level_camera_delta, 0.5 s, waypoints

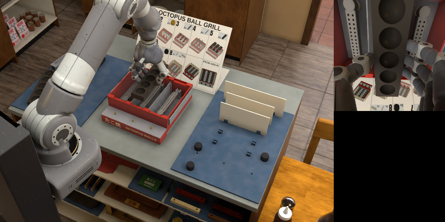R -77 1155 1311, 0 100 1, -89 -1 45, 52, tips 0 -39 175, 30 36 178, 0 36 178, -30 36 178. Base. Camera 2146, -1 72 70, 100 1 0

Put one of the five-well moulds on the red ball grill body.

R572508440499503500485t500531490i500483496m500483496r500483496 B500500500
